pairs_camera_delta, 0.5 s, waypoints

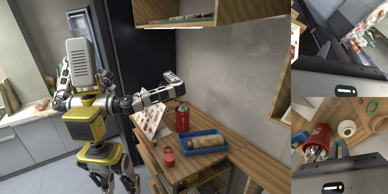R 237 13 1208, 32 85 42, 10 -47 88, 12. L -311 -52 1193, -31 39 87, -82 -57 -3, 58. Base. Camera 1630, -12 -88 -46

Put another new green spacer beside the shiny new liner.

R: position x=+1 y=+14 z=-73 rotation rx=+4.8 ry=+38.5 rz=+20.2 grip=-12 | L: position x=+0 y=+0 z=+0 | base forward=+0 left=+0 turn_left=+0.0
